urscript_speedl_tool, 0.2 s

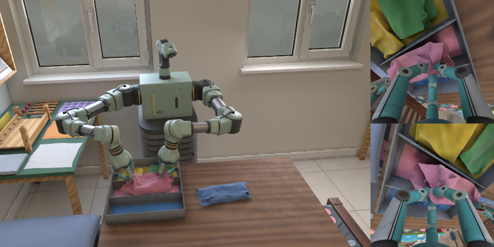R -264 867 1125, 25 97 3, 96 -25 9, 3, tips 0 -11 144, 8 4 142, -8 4 143. L -110 862 1144, -24 97 -3, 96 25 9, 3, tips 0 11 144, 7 -4 143, -8 -4 143. Base. Camera 973, -1 47 88, 100 2 0

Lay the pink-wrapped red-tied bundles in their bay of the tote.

speedl(in_tool([-0.003, -0.016, 0.054, 0.00, 0.00, 0.00]), a=5) # right
rq_move(239) # right
set_thumb([0.000, 0.000, 0.000]) # right
set_index([0.000, 0.000, 0.000]) # right
set_middle([0.000, 0.000, 0.000]) # right
speedl(in_tool([0.000, 0.014, 0.057, 0.00, 0.00, 0.00]), a=5) # left
rq_move(255) # left
set_thumb([0.000, 0.000, 0.000]) # left
set_index([0.000, 0.000, 0.000]) # left
set_middle([0.000, 0.000, 0.000]) # left
set_base([0.000, 0.000, 0.00])
